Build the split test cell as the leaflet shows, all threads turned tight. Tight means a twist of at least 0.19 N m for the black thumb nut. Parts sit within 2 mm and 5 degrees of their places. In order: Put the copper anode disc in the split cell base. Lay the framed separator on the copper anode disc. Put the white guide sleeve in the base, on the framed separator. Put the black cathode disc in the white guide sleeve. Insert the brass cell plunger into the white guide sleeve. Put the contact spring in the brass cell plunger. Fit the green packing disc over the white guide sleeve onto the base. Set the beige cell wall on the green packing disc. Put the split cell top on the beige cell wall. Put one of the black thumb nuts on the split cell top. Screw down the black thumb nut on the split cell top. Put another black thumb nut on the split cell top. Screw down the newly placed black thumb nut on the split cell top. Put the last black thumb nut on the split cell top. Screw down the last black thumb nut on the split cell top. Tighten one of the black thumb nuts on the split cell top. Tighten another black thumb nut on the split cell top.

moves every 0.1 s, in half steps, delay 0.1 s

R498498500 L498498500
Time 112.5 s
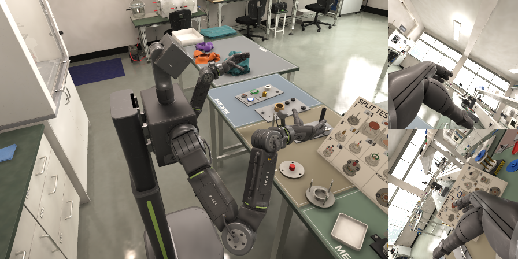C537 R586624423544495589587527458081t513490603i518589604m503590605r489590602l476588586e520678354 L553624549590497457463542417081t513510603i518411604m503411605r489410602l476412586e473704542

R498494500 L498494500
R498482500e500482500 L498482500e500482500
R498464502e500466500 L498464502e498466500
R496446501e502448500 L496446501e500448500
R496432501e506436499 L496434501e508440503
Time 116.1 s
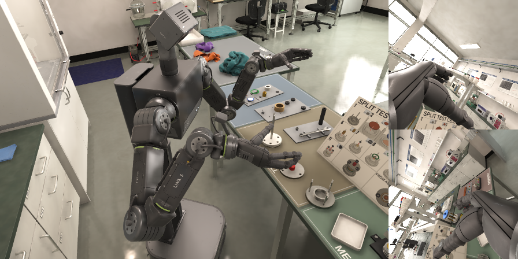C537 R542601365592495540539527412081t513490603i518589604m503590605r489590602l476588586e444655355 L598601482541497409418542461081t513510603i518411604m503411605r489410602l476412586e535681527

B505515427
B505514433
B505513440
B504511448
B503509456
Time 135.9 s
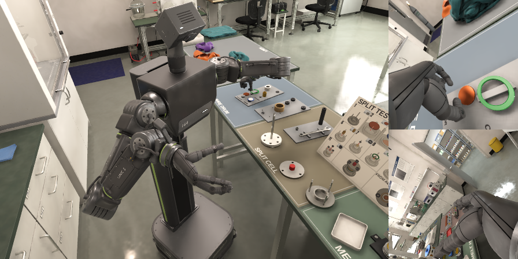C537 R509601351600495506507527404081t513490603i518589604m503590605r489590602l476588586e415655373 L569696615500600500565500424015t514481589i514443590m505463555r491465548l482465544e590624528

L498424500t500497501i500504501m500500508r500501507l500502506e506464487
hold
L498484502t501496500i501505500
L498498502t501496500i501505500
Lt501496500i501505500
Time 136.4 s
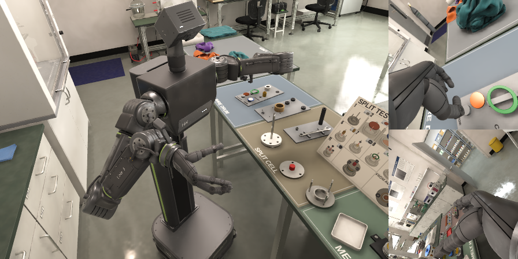C537 R509601351600495506507527404081t513490603i518589604m503590605r489590602l476588586e415655373 L569686615500600500565500424009t514477591i515448591m505463562r491466555l482467550e591619526

Li500505500
Lt500497500i500505500
Lt500497500i500505500
Lt500497500i501505500
Lt500496500
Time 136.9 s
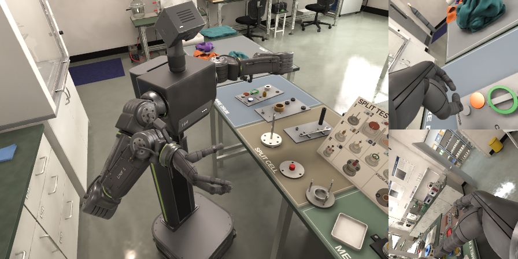C537 R509601351600495506507527404081t513490603i518589604m503590605r489590602l476588586e415655373 L569686615500600500565500424000t515472591i516455592m505463562r491466555l482467550e591619526

Lt500499500i499495500
L498502502500504500500t499506500i498487500
L498508502500512500500t499512501i498483500
L498516502500524500500t499514500i498483500
L500524502500534500500t499512500
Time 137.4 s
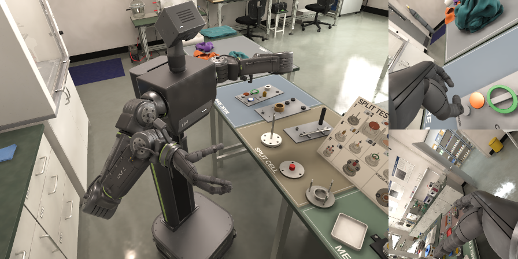C537 R509601351600495506507527404081t513490603i518589604m503590605r489590602l476588586e415655373 L569688615500600500561500421017t514481591i514439592m505463563r491466555l482467550e591618527

L500530502500542500500
L499534504500548498500
L497536504500550498500
L495536503500548500500
L494536501500548502500
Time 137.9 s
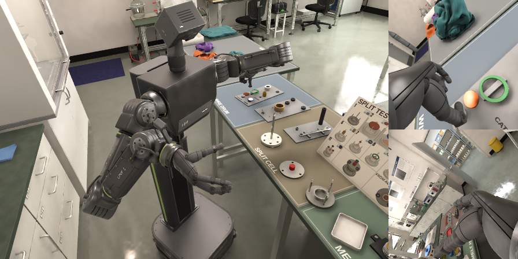C537 R509601351600495506507527404081t513490603i518589604m503590605r489590602l476588586e415655373 L569695616501600500532499405027t513488591i513434592m505463563r491466555l482467550e589610534

L496536501500550502500
L499534504500550500500
L501530506502548500500
L499524506502540500500
L497518504500530500500
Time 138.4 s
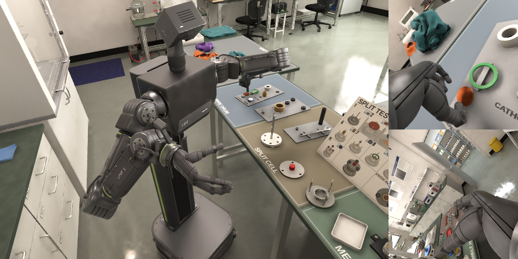C537 R509601351600496506507527404081t513490603i518589604m503590605r489590602l476588586e415655373 L569702616500600500499500400027t513488591i513434592m505463563r491466555l482467550e589620534

hold
L498504500500508498500
hold
hold
hold
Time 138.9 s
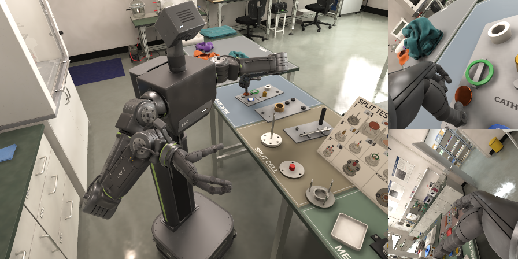C537 R509601351600495506507527404081t513490603i518589604m503590605r489590602l476588586e415655373 L569703617500600500491500400027t513488591i513434592m505463563r491466555l482467550e588623534

hold
L498506502
L498512502
L498522502498498500500
L498528502
L498526502
L498520502
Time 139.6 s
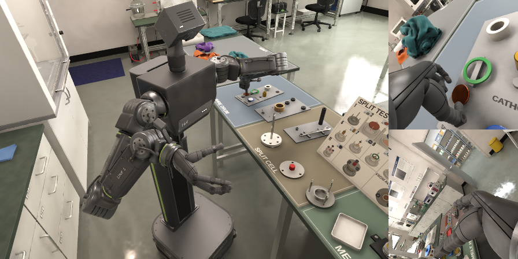C537 R509601351600495506507527404081t513490603i518589604m503590605r489590602l476588586e415655373 L569707617500600499492499400027t513488591i513434592m505463563r491466555l482467550e587625536

hold
hold
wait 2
L498500500
L498502500
L496504499
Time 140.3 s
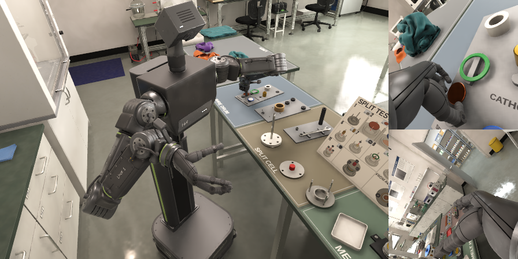C537 R509601351600495506507527404081t513490603i518589604m503590605r489590602l476588586e415655373 L569709617500600499492499400027t513488591i513434592m505463563r491466555l482467550e587625536

L496506499
L498506500
L498508502
L498508502
L498508500i500499500
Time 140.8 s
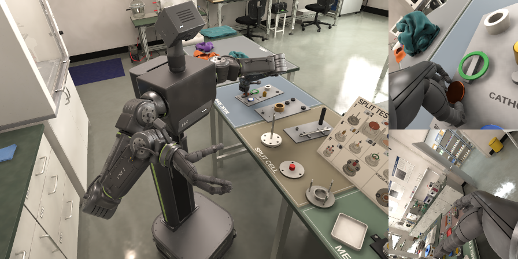C537 R509601351600495506507527404081t513490603i518589604m503590605r489590602l476588586e415655373 L569710617500600500492500400027t513488591i513434591m505463563r491466555l482467550e587626537

L498498500
hold
L500498502
hold
hold
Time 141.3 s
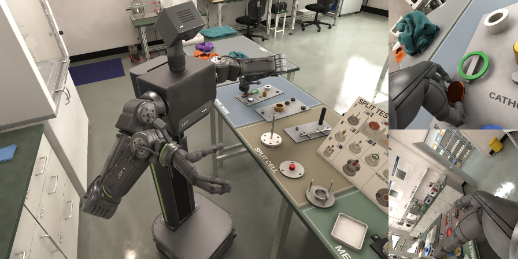C537 R509601351600495506507527404081t513490603i518589604m503590605r489590602l476588586e415655373 L569710617500600499492499400027t513488591i513433591m505463563r491466555l482467550e587626537

hold
L498500500
L498502500
L498504500
hold
hold
L498504502
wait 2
Li499501501
Lt499500500
L498506500t500497500i500503501
Lt500495500i500505501
Lt501495500
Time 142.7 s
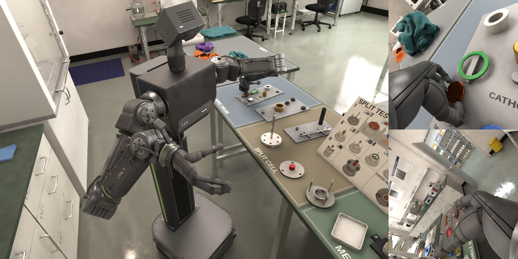C537 R509601351600495506507527404081t513490603i518589604m503590605r489590602l476588586e415655373 L569710617500600500492500400026t513487591i513434591m505463563r491466555l482467550e587626537

L500504500i501505501
Lt500501500i500501500
L500506500t500499499i501503499m500500498r500500499l501500499
Lt500498499i501504499m500500497r500500498l501500498
Lt500496500
Li500504500m500500497r500500498l501500498
Lt500497500r500500498l501500498
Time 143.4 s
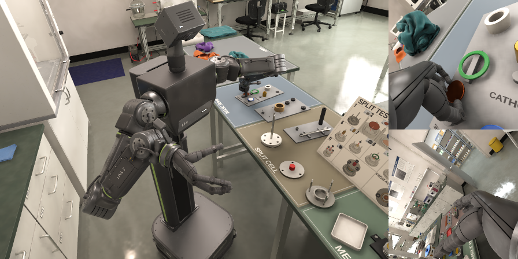C537 R509601351600495506507527404081t513490603i518589604m503590605r489590602l476588586e415655373 L569710617500600500492500400022t513485590i514437590m505463559r491466553l483467547e587626537

Lm500500497r500500498
Lr500500498l500500498
hold
L500500502m500500498r500500498
L500502500
hold
L500502500m500500499r500499499l500499499
L500498500
L500492500
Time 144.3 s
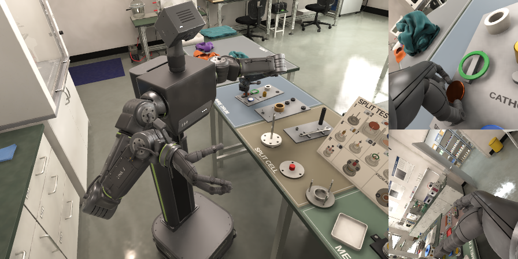C537 R509601351600495506507527404081t513490603i518589604m503590605r489590602l476588586e415655373 L569710617500600499492499400022t513485590i514437591m505463555r492466549l482467545e587626537

L498486500
L498480500t501495499i501505499r500499499l500499499
L498476500
L498478500
L498484502i500503500
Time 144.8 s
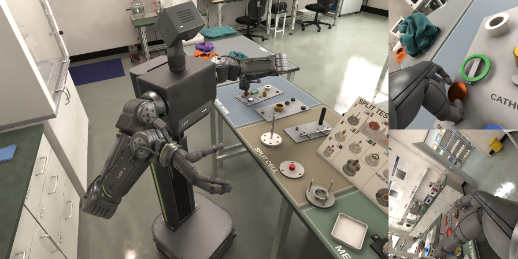C537 R509601351600495506507527404081t513490603i518589604m503590605r489590602l476588586e415655373 L569707617500600499492499400016t514481590i514442590m505463554r492464548l482465543e588624535

Lt500498500i500503500l500500501
Lt500499501i500503502m500500508r500502507l501502507
Lt500497501i500503502
Lt500496501i500504501r500501506
Li501505500m500500502
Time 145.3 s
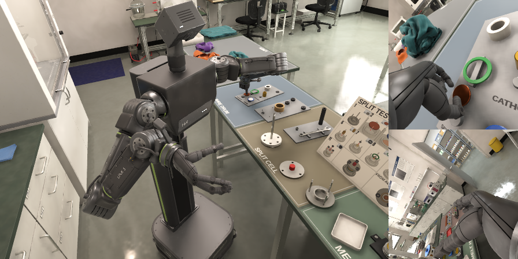C537 R509601351600495506507527404081t513490603i518589604m503590605r489590602l476588586e415655373 L569706617500600499492499400011t514478591i514446592m505463561r492466554l482467550e588624535

Lt500496500i501506500
Li501506500
Lt500497499i500506499
Lt500497499i500506499
Lt500497500
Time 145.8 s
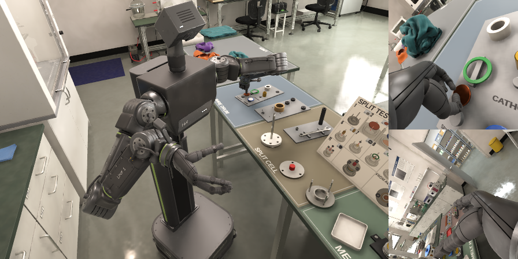C537 R509601351600495506507527404081t513490603i518589604m503590605r489590602l476588586e415655373 L569706617500600499492499400001t514472591i516454592m505464562r492466556l482467550e588624535

Lt500497500i500503500
Lt501500500i499494500
Lt500506500i498488500
L500498500500502500500t499512500i498483500
L504498501500504500500t499516501i498482500
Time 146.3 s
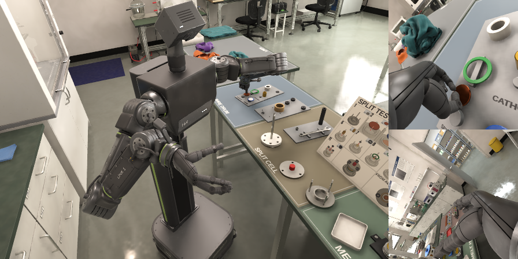C537 R509601351600495506507527404081t513490603i518589604m503590605r489590602l476588586e415655373 L569706617500600499492499400005t515473590i515449592m505463562r492466556l482467550e588624535

L506498501500506500500t497515501i498485500
L508498501500508500500t499510500
L508498501500508500500
L508498501500508500500
L508498503500508498500
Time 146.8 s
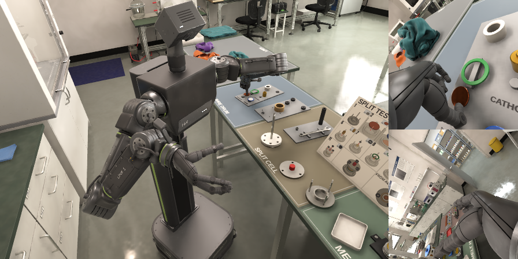C537 R509601351600495506507527404081t513490603i518589604m503590605r489590602l476588586e415655373 L571705617500600499487499401031t513490591i513431592m505463562r492466556l482467550e588625535

L508500503500508498500
L508500503500508500500
L508498501500508500500
L508498501500506500500
L508498501500506500500
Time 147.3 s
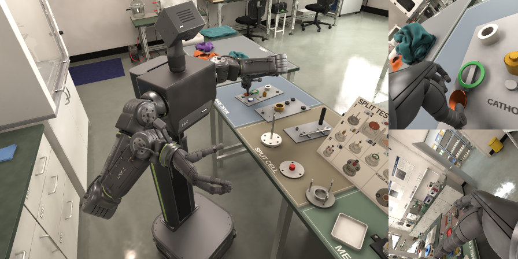C537 R509601351600495506507527404081t513490603i518589604m503590605r489590602l476588586e415655373 L573705617500600499482499402031t513491591i513431592m505463562r492466556l482467550e588625535

L508500501500506500500
L506506501500506500500
L504512501
L500516502
L498518502
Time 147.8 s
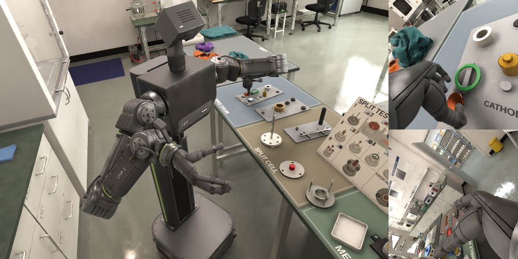C537 R509601351600495506507527404081t513490603i518589604m503590605r489590602l476588586e415655373 L574707617500600499478499402031t513491591i513431592m505463562r492466556l482467550e588626535

L498516502
L498514500
hold
L498504500
L498502502
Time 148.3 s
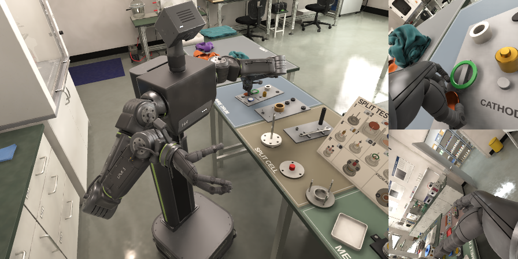C537 R509601351600495506507527404081t513490603i518589604m503590605r489590602l476588586e415655373 L574710617500600499478499402031t513491591i513431592m505463562r492466556l482467550e587627536

hold
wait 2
Lt500498500i500501500
L496500499
Lt500495499i501505499m500500498r500500498l500500498
L494500499502498498500t501495499i501505499m500500497
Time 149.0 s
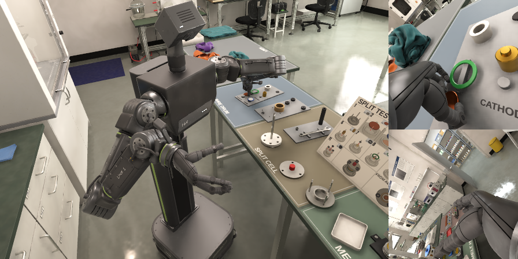C537 R509601351600495506507527404081t513490603i518589604m503590605r489590602l476588586e415655373 L574710617500600500478500402028t513488591i513433591m505463562r492466555l482467550e587628536

L494500501t500499500i500501500m500500501r500500501l500499500
L491498503502496498500t500502500m500500502l500500501
L491498507500496500500r500500501
L490498511500494500500i500499500
L490500513500494500500
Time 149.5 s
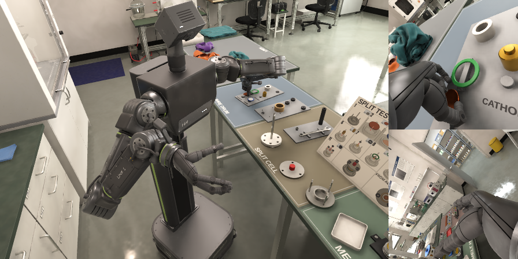C537 R509601351600495506507527404081t513490603i518589604m503590605r489590602l476588586e415655373 L573710618500600501481501402027t513488590i513434591m505463562r492466555l482467550e587628536

L490500513500494500500
L490500513500494500500
L490498513500494500500
L490498513500494500500
L490498513500494500500
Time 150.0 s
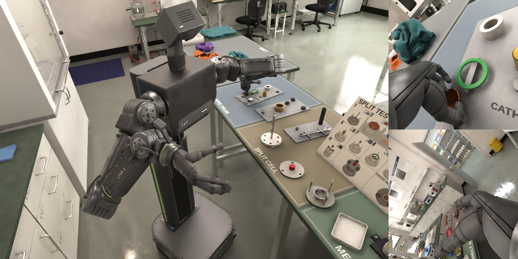C537 R509601351600495506507527404081t513490603i518589604m503590605r489590602l476588586e415655373 L571710621500600501485501401027t513488590i513434591m505463562r492466555l482467550e586627539

L490500513500494500500
L490500513500494500500
L490500515500494500500
L490498515500494500500
L490500513500494500500
